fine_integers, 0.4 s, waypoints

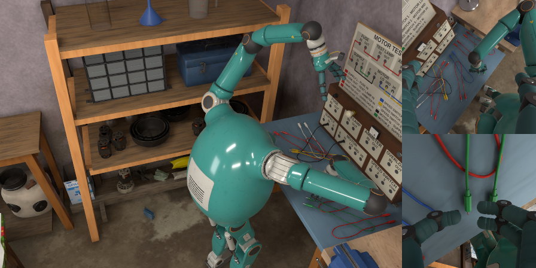R 284 -245 40, -17 14 -97, -83 -55 7, 19, tips 0 -18 129, 12 18 131, -12 18 131. L 283 -174 612, 26 -45 -85, -93 -34 -11, 126, tips 0 75 145, 12 -74 147, -12 -74 147. Base. Camera -734 -849 1350, 40 64 -66, 85 -53 0
28398,-24500,3964,-27067,14684,3441,1908,0,-1843,12950,1152,1778,13061,-1151,1773,13085,28326,-17449,61195,22882,-16574,7334,12610,0,7514,14545,1151,-7406,14654,-1152,-7406,14654,0,0,0

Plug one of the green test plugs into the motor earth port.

28684,-24420,-154,-26869,15072,3122,1920,0,-1913,12943,1151,1751,13101,-1151,1771,13093,28339,-17435,61186,22879,-16573,7329,12610,0,7514,14544,1151,-7406,14654,-1152,-7406,14654,2,4,0
